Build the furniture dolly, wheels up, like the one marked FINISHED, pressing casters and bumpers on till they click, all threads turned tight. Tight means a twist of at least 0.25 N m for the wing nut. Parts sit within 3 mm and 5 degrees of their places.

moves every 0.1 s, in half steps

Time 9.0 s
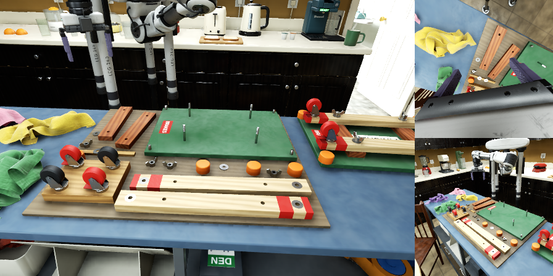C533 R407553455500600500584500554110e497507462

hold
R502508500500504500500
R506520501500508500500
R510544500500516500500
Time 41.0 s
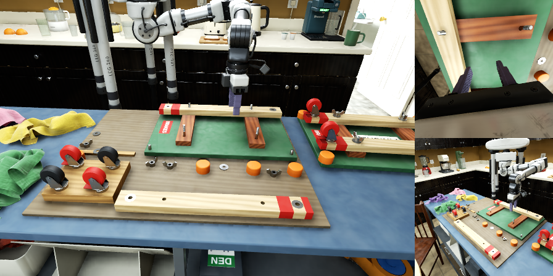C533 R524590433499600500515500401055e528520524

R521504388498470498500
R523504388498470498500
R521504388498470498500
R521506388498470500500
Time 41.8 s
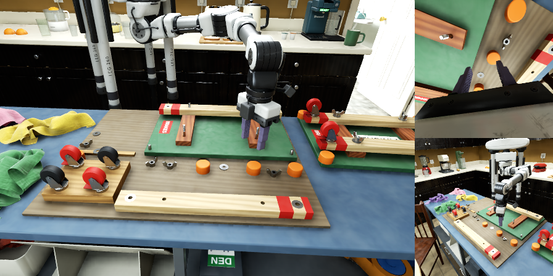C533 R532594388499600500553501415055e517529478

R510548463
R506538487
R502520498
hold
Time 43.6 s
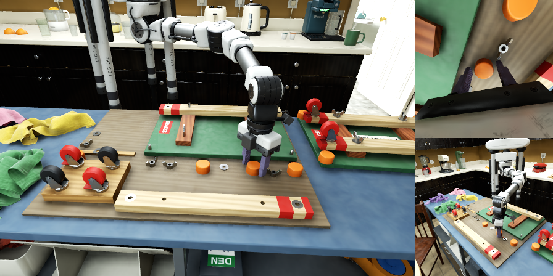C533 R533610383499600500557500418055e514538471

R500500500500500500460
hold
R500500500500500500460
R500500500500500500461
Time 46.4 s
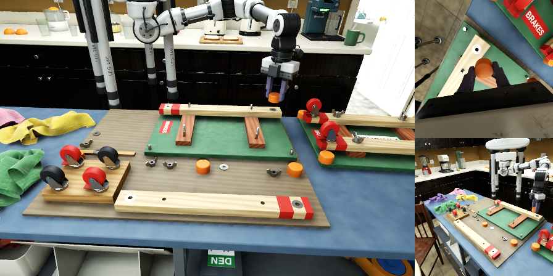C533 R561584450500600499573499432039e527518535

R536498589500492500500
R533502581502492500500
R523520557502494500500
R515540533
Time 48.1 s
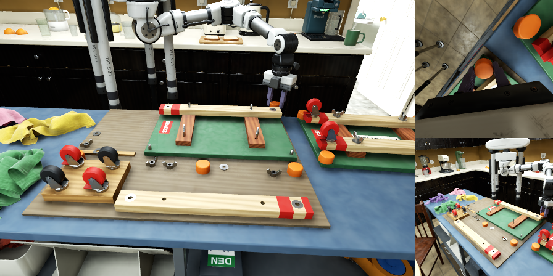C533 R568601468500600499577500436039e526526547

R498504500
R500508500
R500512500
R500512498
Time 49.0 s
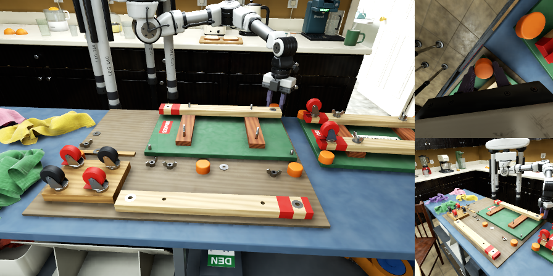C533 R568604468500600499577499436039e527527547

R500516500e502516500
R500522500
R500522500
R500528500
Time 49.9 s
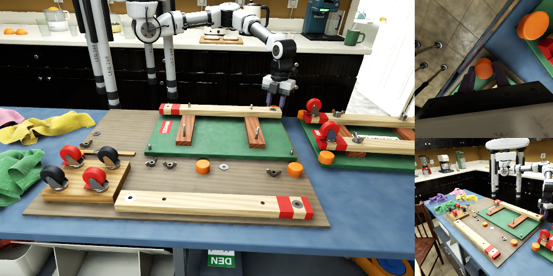C533 R568606468501600499577499436039e527530547

R498514500
R498506500
R498498500
R498496500
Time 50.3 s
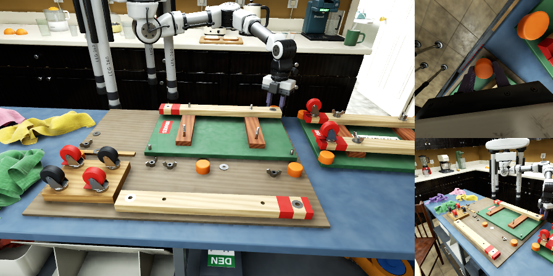C533 R568606468501600499577499436039e527529547

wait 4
R498496500500500502516
hold
hold
hold
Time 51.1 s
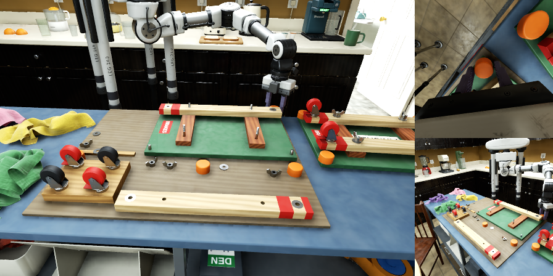C533 R568606468500600499577499436046e527529548

hold
hold
hold
hold
R500488500
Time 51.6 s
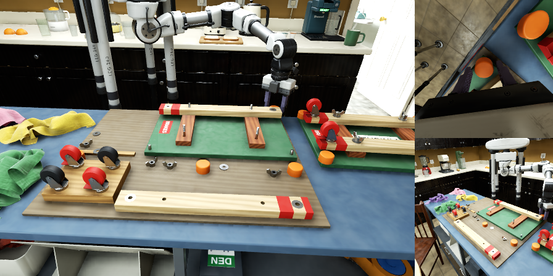C533 R568605468500600499577500436055e527529547

R500472500
R498444498
R495426493
R482428477500504500500
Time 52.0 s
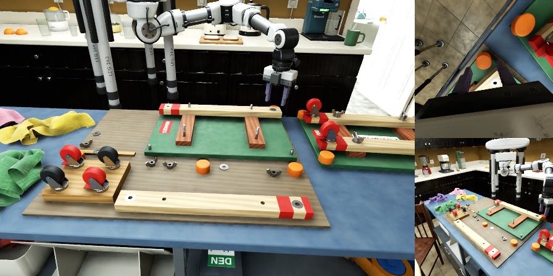C533 R568595467500600499577499436055e526524548

R464448458500506500500
R447472439500508500500
R437490427500510500500
R432498418500512500500
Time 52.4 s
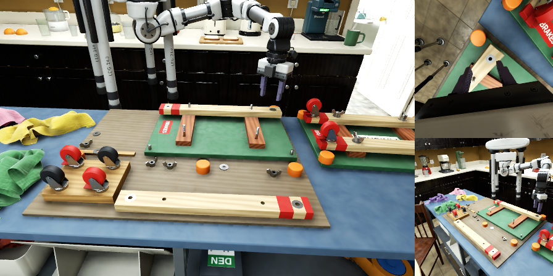C533 R557587455500600499573499431055e526519541

R431500416500510500500
R430500418500510500500
R432500420500512500500
R432500420500512500500e503504434
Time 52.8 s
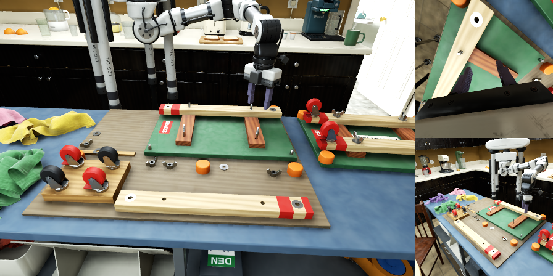C533 R543587438500600499567499426055e528518527

R430500420500512500500e501508431
R430500420500510502500
R430500420500510502500
R430502420500510500500
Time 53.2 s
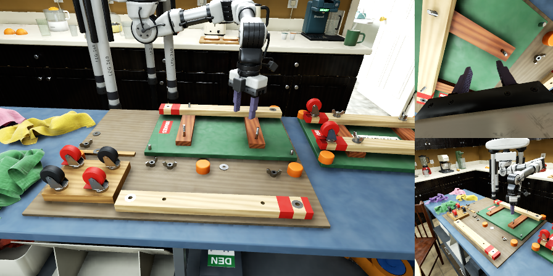C533 R528587421499600500561500421055e527519512

R430502420500512500500
R432500420500512500500
R430500420500512500500
R430500418500512500500
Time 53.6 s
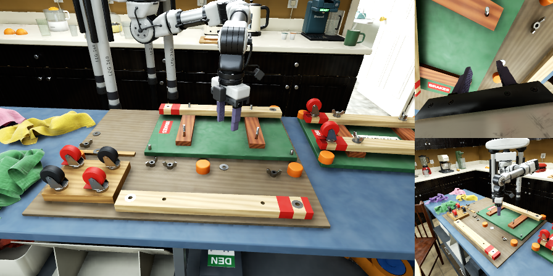C533 R513587404499600500554501416055e523520494

R432502420500510500500
R439512427498510500500
R448526437498508500500
R463548455
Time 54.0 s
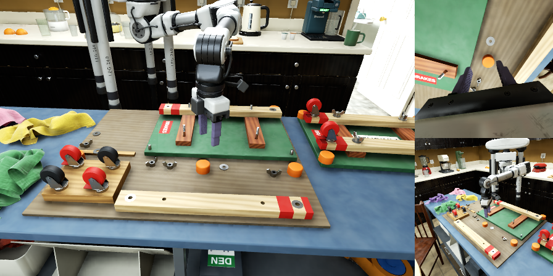C533 R500590388499600500547500412055e516523477

R480564474500502500500
R493556491500502500500
R498538498
R500518502
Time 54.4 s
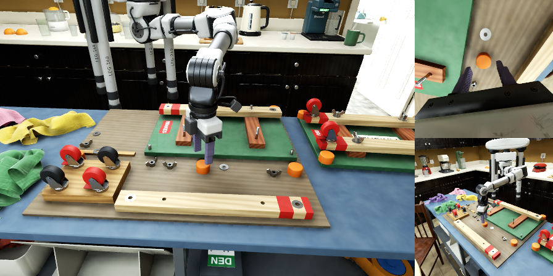C533 R497600385499600500546501411055e514529473

hold
R502500500
hold
hold
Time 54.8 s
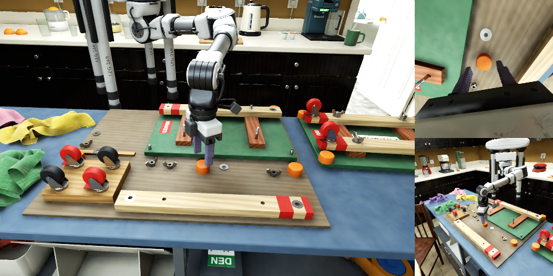C533 R497602385499600500546501411055e514529473

hold
R500506500
R500514500
R500528500
R500536500
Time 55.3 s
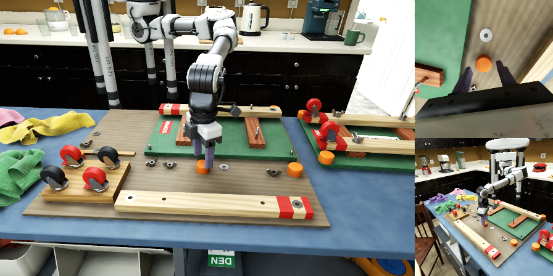C533 R497605385499600500546500411055e515531473

R500534500
R500522500
R500510500
hold
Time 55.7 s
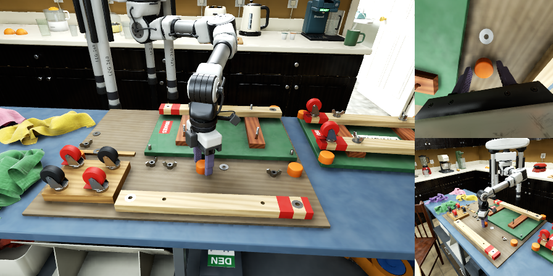C533 R497610385499600500546501411055e514533472

hold
R500500500500500500460
R500500500500500500460
R500500500500500500460
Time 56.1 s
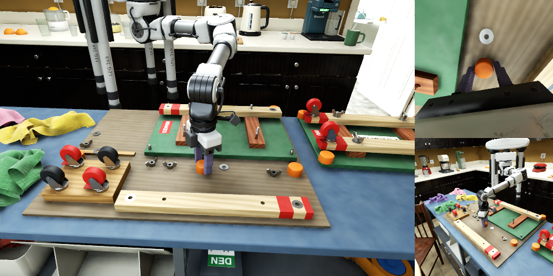C533 R497610385499600500546500411039e515533473

R500500500500500500460
R498500500500500500490
R500500500500500500490
R500500500500500500490
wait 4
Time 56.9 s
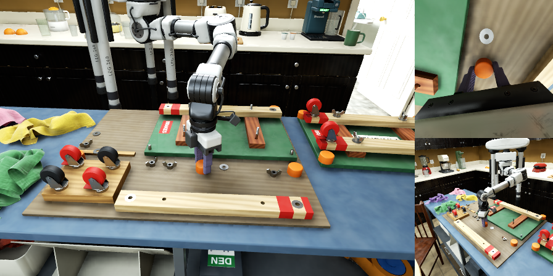C533 R497610385499600500546501411039e514533472

R494484501
R483468507
R461450518
R436442530
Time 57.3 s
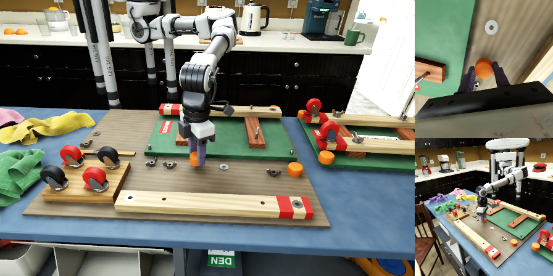C533 R491603388500600500546500411039e515529474

R419452539
R407470546e502478511
R401484547
R401490545
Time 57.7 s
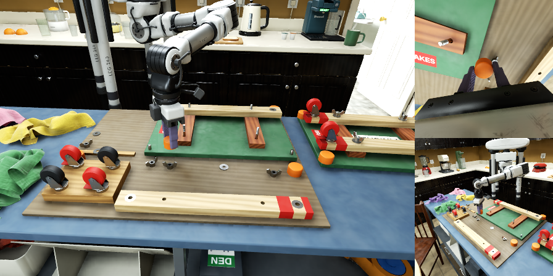C533 R472596397500600500546500411039e515523476

R408500542
R421512538
R447522526
R472526512
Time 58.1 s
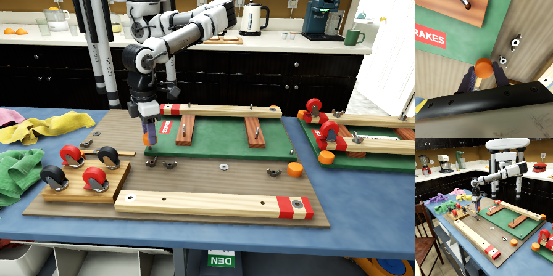C533 R457599404500600500546500411039e513522474

R489518504
hold
hold
hold
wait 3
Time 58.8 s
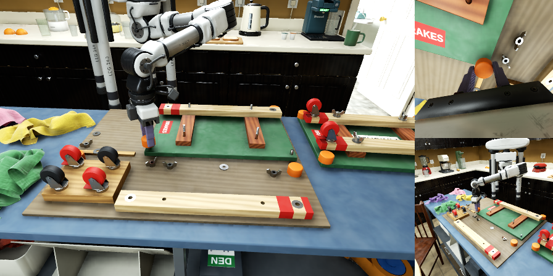C533 R457601404499600501546501411039e513523473

R502502500498500500500
R502504502
R502506502498500500500
R500508500
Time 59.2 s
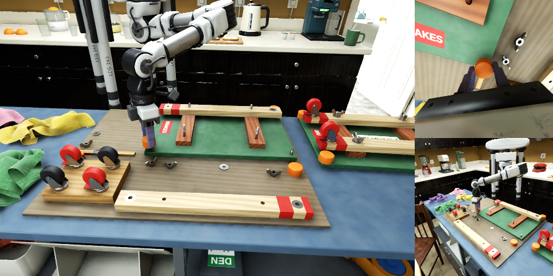C533 R457602404500600499546499411039e514523474

R500512500
R500512500
R500508500
hold
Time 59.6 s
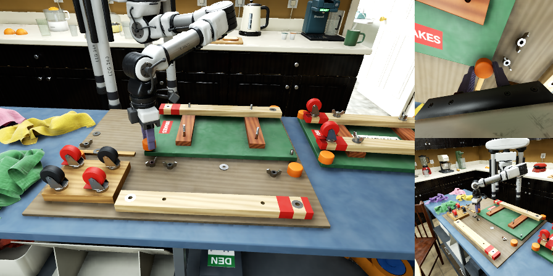C533 R457604404500600499546499411039e514524473

hold
R500508500
R500516500
R500522500
R500522500
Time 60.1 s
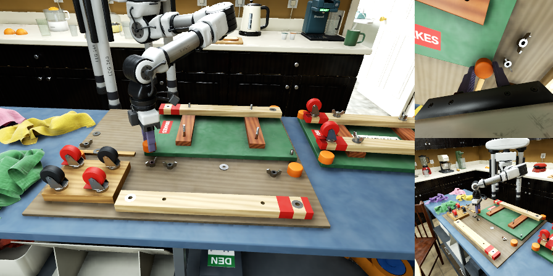C533 R457605404500600499546499411039e513525473

R500530500
R500534500
hold
R500534500
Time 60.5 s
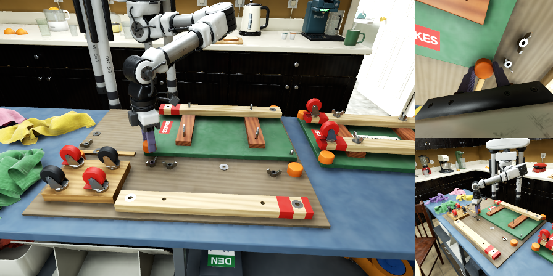C533 R457606404500600498546499411039e513525473

hold
hold
R500522500
R500514500
R500506500
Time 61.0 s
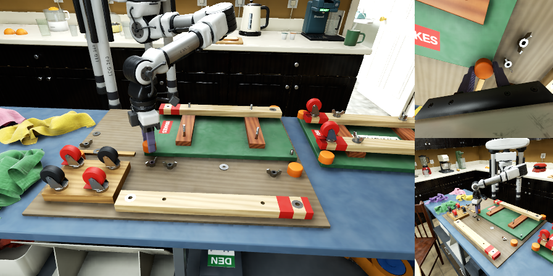C533 R457606404500600499546499411039e513525473

R500498500
R500496500
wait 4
R500496500502500500516
hold
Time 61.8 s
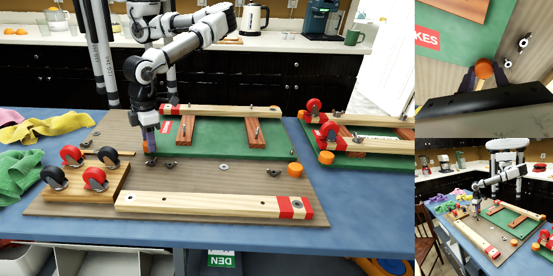C533 R457606404500600499546499411039e514525473

hold
hold
hold
R500502502500500500500
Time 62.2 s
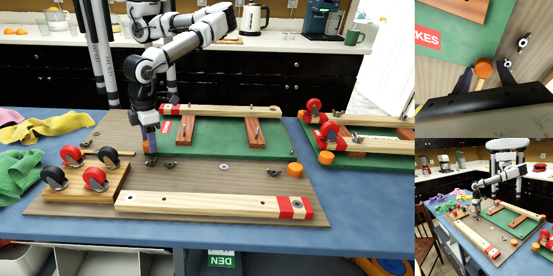C533 R457605404500600499546500411055e513525473

hold
hold
hold
R500488500
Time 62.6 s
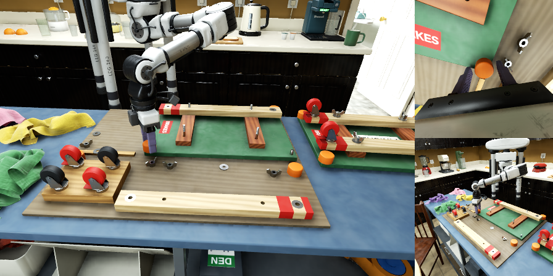C533 R457606405500600499546499411055e514525473

R500472500
R498452502
R491442505500504500500
R471456516500510500500
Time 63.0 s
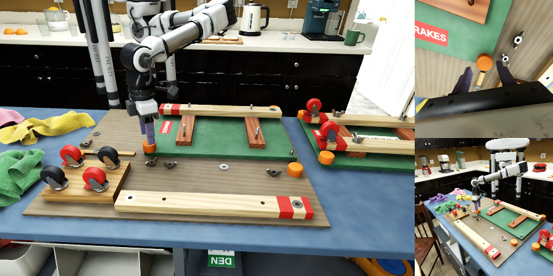C533 R456597405500600499545499411055e513520474

R449480528500518500486
R426496541500526500500
R411502550500532500500
R402504555500536500500e473504465
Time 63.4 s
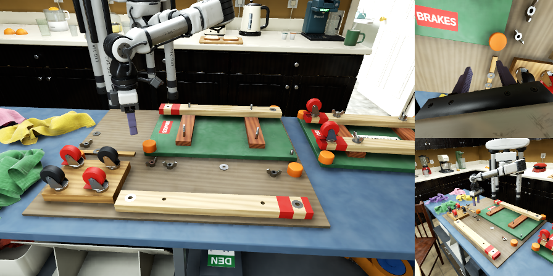C533 R442594413500600499529499404055e510518471

R402506555502536500500
R404506555502536500500
R406506553500536500500
R406508551500534500500
